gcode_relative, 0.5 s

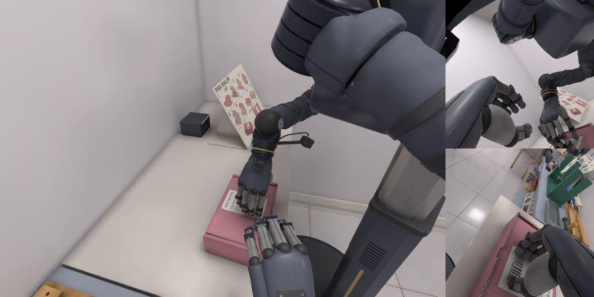R 138 236 85, 0 1 -100, -47 89 1, 34, tips 15 22 124, 21 71 125, 4 71 125, -13 72 122, -28 74 109. L -1 361 217, 72 -54 -44, -35 26 -90, 26, tips 15 -26 125, 21 -67 125, 4 -67 125, -12 -68 122, -27 -70 109. Base. Camera -113 552 543, 65 -51 -56, -64 -77 -4

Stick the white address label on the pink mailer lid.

T1 G91 G1 X10.3 Y-7.7 Z43.6 A0.4 B0.1 C-1.6 S34.2
T1 M100 (thumb) -0.2 -1.0 -0.1
T2 G91 G1 X0.0 Y0.0 Z0.0 A0.0 B0.0 C0.0 S26.3
